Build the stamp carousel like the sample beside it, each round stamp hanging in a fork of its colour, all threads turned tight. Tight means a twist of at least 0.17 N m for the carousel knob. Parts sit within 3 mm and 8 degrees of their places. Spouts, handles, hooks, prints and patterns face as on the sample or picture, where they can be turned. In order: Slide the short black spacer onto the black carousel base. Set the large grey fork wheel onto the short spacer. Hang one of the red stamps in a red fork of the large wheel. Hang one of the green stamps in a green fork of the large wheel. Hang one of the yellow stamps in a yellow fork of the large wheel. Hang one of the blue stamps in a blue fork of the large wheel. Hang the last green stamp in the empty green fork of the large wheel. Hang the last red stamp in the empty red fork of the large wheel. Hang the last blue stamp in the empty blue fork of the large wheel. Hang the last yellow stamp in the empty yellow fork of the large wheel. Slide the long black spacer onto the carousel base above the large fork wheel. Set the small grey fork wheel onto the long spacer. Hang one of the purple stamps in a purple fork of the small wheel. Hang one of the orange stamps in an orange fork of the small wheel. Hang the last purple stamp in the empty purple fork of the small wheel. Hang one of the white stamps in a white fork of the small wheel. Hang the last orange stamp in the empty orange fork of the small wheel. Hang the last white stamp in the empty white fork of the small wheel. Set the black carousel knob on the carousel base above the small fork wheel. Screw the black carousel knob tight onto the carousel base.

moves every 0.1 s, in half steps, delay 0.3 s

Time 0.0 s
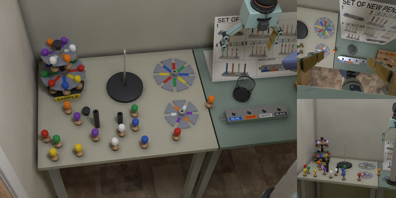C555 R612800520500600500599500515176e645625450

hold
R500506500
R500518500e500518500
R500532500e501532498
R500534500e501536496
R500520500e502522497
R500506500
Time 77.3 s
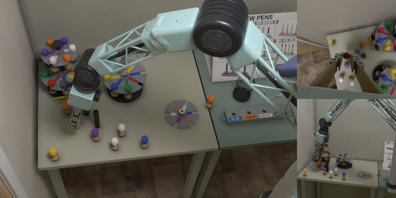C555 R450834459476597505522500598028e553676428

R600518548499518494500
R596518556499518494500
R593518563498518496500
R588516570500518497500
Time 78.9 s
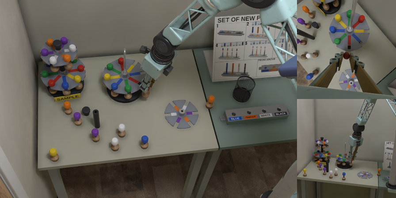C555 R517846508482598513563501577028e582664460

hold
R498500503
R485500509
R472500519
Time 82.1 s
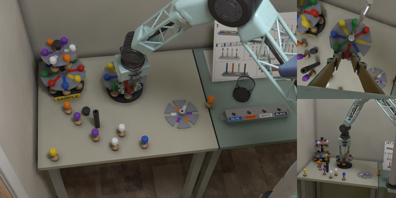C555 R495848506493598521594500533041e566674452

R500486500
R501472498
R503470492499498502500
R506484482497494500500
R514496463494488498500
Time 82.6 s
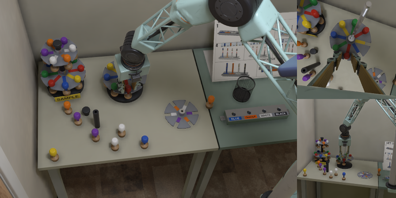C555 R495845506493598521594500533041e567672451

R521502438492482497500
R529506416491476495500
R534510402489472494500
R537512399488470493500
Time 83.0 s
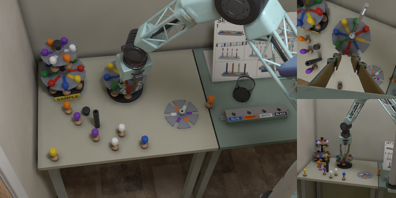C555 R497843500492598518592500539041e569669450

R536514396487470490500
R536516396487470490500
R535514395487472490500
R534512402487474490500
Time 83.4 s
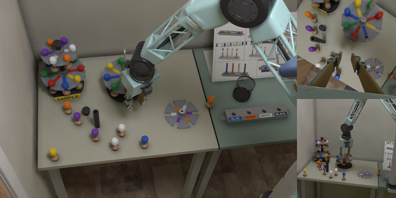C555 R504845481492599511582500557041e570665443

R530512411489476491500
R522510433491480493500
R515508456492486494500
R507506478
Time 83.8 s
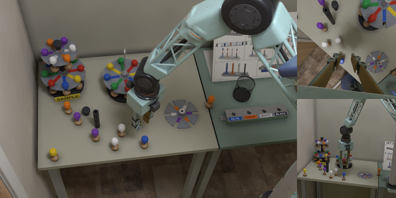C555 R512849458497600504568499573041e569662433

hold
hold
hold
R500510500
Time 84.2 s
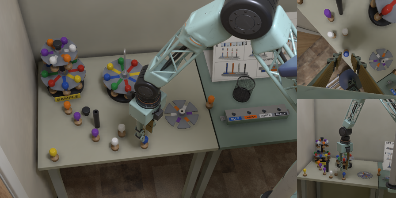C555 R514850451500600501563499577042e568662431

R500522500
R500536500
R500540500
R500534500
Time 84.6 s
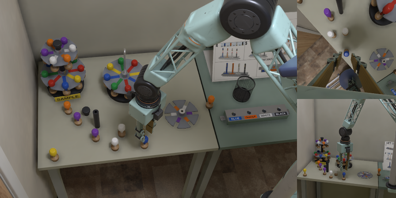C555 R514852452500600500563500577041e567664432

R500526500
R500512500
hold
hold
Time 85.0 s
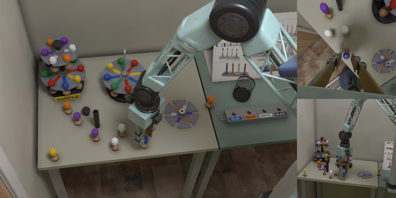C555 R514859452500600500564500577041e562668433

R500498500500500500485
R500500500
hold
hold
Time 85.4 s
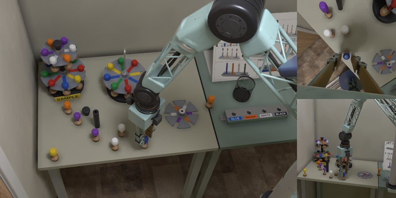C555 R514859452500600500564500577041e562669433

R500498500
R500490500
R500480503
R500478513
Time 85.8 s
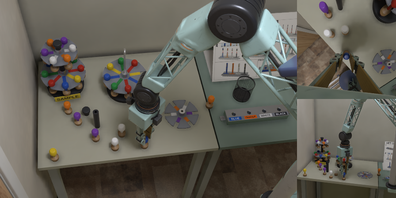C555 R514859452500600500564500577028e562668433

R500482528
R503486554
R503484577
R504482595
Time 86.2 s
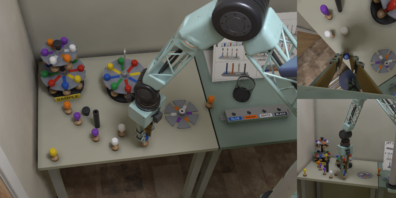C555 R514856453500600500564500577028e564666433

R505482603
R506484609
R504484608
R504484611
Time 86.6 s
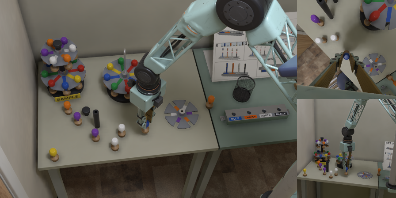C555 R515852470500600499564500577028e568666442

R506484609
R505486601
R503488587
R502490565
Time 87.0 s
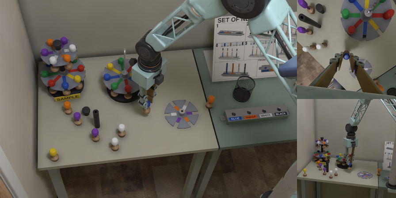C555 R516849492500600499564501577028e573668454

R501494544
R499498520
hold
hold
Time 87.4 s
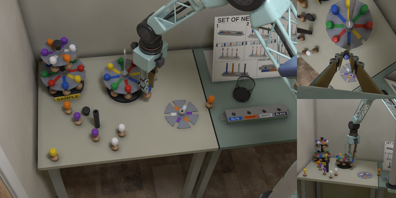C555 R516846509500600498564501577028e576671464

hold
R487500510502500501500
R474500520
R463502527
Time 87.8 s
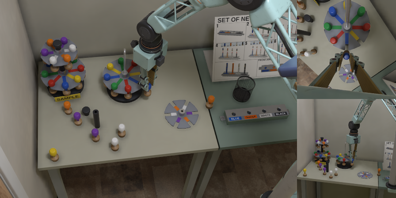C555 R516846510500600500564500577028e577671464

R463502524
R469502514500504500500
R476500504502508501500
R484502495502512501500
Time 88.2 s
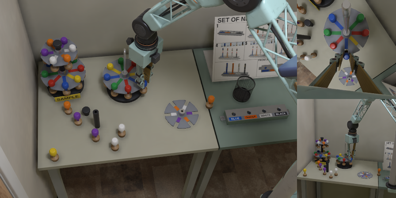C555 R510846515500600500564500577028e574675467

R487502487502516501500
R488502486502518501500
R488500486500518503500
R487500487499516502500
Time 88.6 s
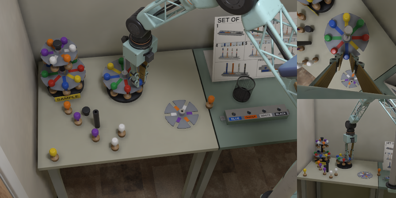C555 R506847515501600500568500573028e572677466

R487502487499516502500
R484502488500518500500
R486502489500518500500
R483500489498516499500
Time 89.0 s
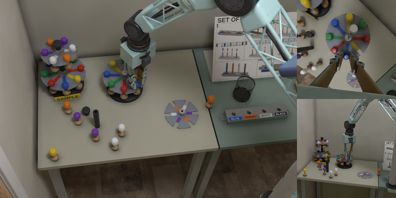C555 R503847512500600500578500563028e570677464

R485500490500516500500
R482500491499518502500
R483500492499518502500
R482502494499518502500
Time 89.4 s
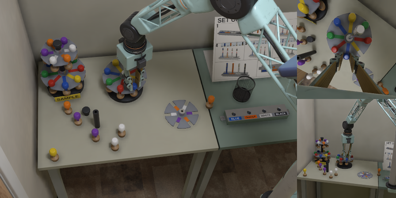C555 R500847509500600500585500552028e568678463

R484502495500516500500
R484500495500516500500
R484502495500516500500
R491504498
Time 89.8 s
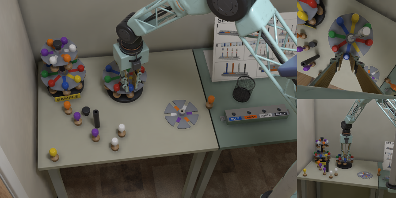C555 R497847508500600500591500541028e566679462

R498506499500506500513
R503504500
hold
hold
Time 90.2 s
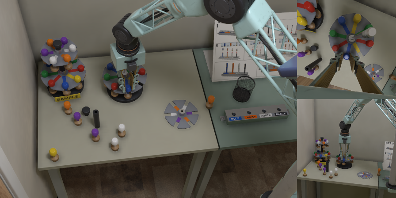C555 R495848507500600500594500534028e565680462

hold
hold
R500486500
R500472500
R495470496502496501500
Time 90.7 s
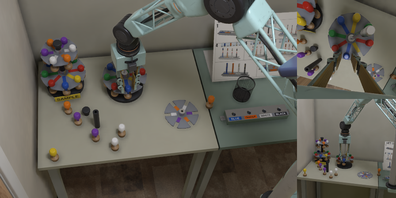C555 R495848507500600500594500533041e565680462

R487482487502492501500
R471490469500486500500
R453492453501478498500
R434494435503472500500
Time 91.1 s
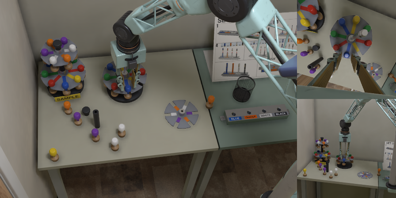C555 R494844507500600500594500535041e567678461

R424496422503468502500
R419496418503466502500
R419498418503466502500
R418500417502466504500
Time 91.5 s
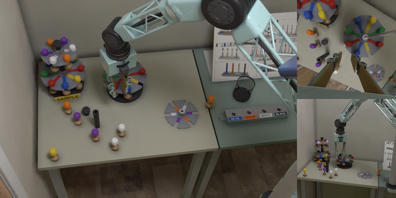C555 R484842496500600501587500549041e562678454

R421500417499466504500
R419498418499466504500
R418498420501466506500
R421500419501466506500
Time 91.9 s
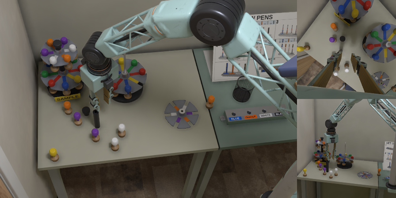C555 R465841477498600503570499571041e552683440

R419502418501466506500
R418502420499466504500
R419502418501464506500
R420508421501464506500
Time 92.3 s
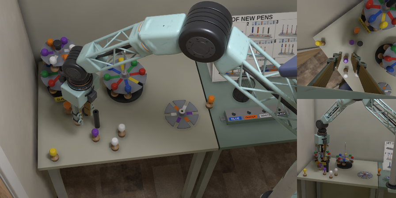C555 R448841460496600504550499587041e544688430

R422514421499464507500
R432522431498464506500
R444528445498468506500
R463532466498476506500
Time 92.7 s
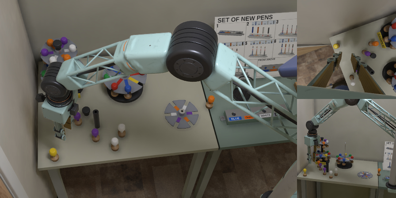C555 R434842445494600503529499596041e538694422

R482532484498484506500
R495520496499492504500
hold
hold
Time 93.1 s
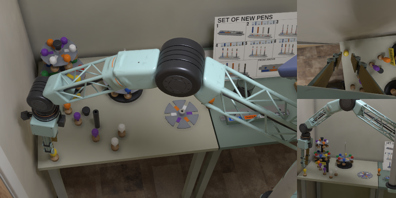C555 R423848435492600501509499600041e531704417

hold
hold
hold
R500510500
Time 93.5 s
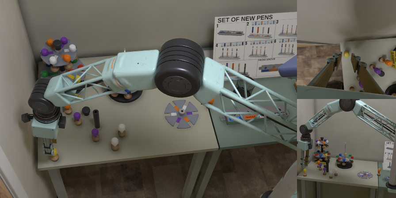C555 R423850435490600501507500600041e531704417

R500522500
R500536500
R502540501
R502536501
R500526500
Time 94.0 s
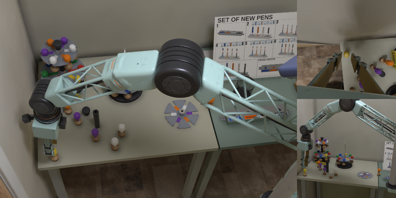C555 R423853435490600501507500600041e530706417

R500512500
hold
R500500500
R499498502500500500485
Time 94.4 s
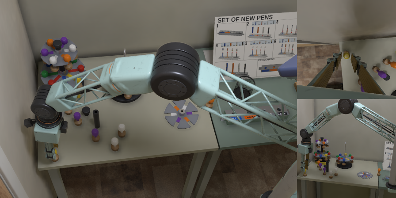C555 R423859435490600501507500600041e528709417

hold
R500500500
hold
R500498500
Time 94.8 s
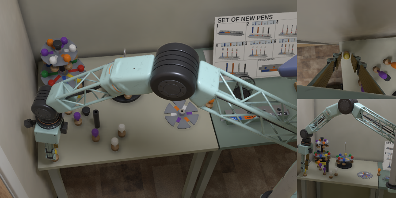C555 R423859435490600501507500600040e528709417

R500484500500500500497
R500464500499502502500
R504436501499506502500
R511416506500508500500
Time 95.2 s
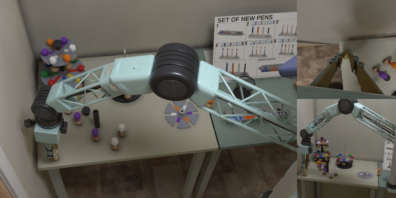C555 R423859435490600501507500600028e528709417

R529410515501512498500
R550416524500514497500
R571436536498514499500
R585458544498514499500
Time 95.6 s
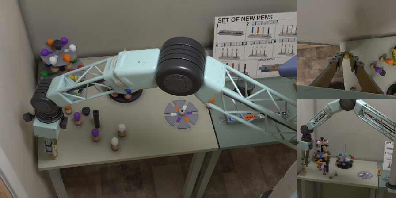C555 R424848435489599501510500599028e532702417

R594482549500514497500
R598496550501512496500
R599508553501510496500
R597514554498510496500
